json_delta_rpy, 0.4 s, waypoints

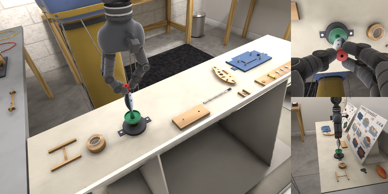R 652 -78 187, 0 -8 -100, -9 -99 8, 7, tips 0 -15 176, 15 14 177, -15 15 178. Base. Camera 1037 -197 484, -68 30 -66, 48 87 -10

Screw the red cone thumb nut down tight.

{"arm": {"position": {"x": 2.5, "y": -1.5, "z": 0.7}, "rotation": {"roll": 0.3, "pitch": -0.3, "yaw": -46.9}, "grip": 0.00, "thumb": {"thumb_x": 0.0, "thumb_y": 15.2, "thumb_z": -7.0}, "index": {"index_x": 0.0, "index_y": -10.1, "index_z": -4.0}, "middle": {"middle_x": 0.0, "middle_y": -13.1, "middle_z": -5.1}}, "base": {"forward": -0.3, "left": 0.0, "turn_left": 0.0}}
